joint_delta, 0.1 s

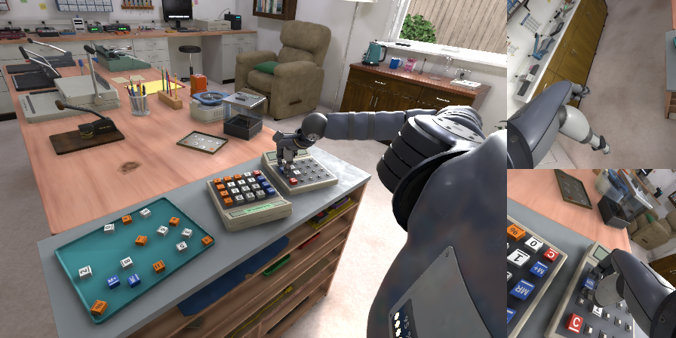R joints 103 124 -117 113 44 -55 60, 273 -649 46, 0 0 -100, 57 -82 0, 8, tips 15 31 124, 15 62 126, 7 45 62, -10 43 56, -22 42 51. L joints 88 51 -61 120 68 -98 61, 503 197 294, 0 0 -100, -100 0 0, 96, tips 15 12 123, 21 -106 124, 4 -106 125, -13 -107 122, -28 -104 102. Torso joints 617. Base. Camera 255 123 534, 13 -83 -55, -98 -19 6

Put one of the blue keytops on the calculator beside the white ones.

R508503500500502494493503t500497500i500503500m500500500r500500500l500500500 L502499500499501499500500 T499 B500500500
